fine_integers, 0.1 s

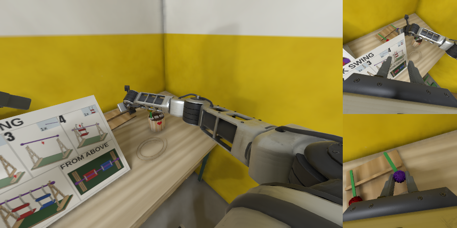R 731 -133 830, 72 6 -69, 9 -100 1, 29. L 409 99 1119, 54 -46 -71, -65 -76 0, 44. Base. Camera 114 -47 1217, 68 -44 -59, -54 -84 0
73149,-13299,82968,-28613,-1418,-12246,2859,40936,9879,111874,25165,-9227,10367,4400,0,0,0

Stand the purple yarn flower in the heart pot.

72737,-13612,88529,-28862,-3467,-12628,36,40926,9876,111882,25166,-9227,10370,4400,0,0,2
